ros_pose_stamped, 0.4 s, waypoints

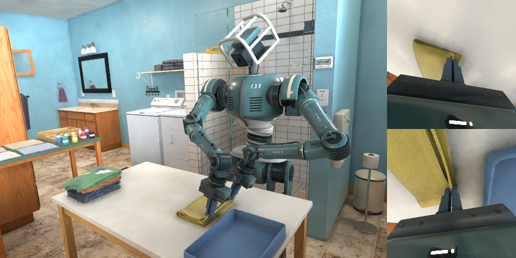R 505 56 872, 12 -20 -97, 2 98 -20, 4. L 344 54 873, 25 -35 -90, 9 94 -33, 3. Base. Camera 1231 593 1382, -76 -62 -20, -62 78 -5
right_pose: {position: {x: 0.5052, y: 0.0555, z: 0.8718}, orientation: {x: 0.004, y: 0.993, z: -0.102, w: 0.063}}
right_gripper: {position: 0.0045}
left_pose: {position: {x: 0.3437, y: 0.0535, z: 0.8727}, orientation: {x: 0.024, y: 0.976, z: -0.175, w: 0.131}}
left_gripper: {position: 0.0026}
base: {forward: 0.0000, left: 0.0000, turn_left: 0.000}

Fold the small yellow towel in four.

right_pose: {position: {x: 0.5059, y: 0.0579, z: 0.8724}, orientation: {x: 0.004, y: 0.993, z: -0.100, w: 0.062}}
right_gripper: {position: 0.0041}
left_pose: {position: {x: 0.3430, y: 0.0579, z: 0.8728}, orientation: {x: 0.024, y: 0.976, z: -0.172, w: 0.129}}
left_gripper: {position: 0.0000}
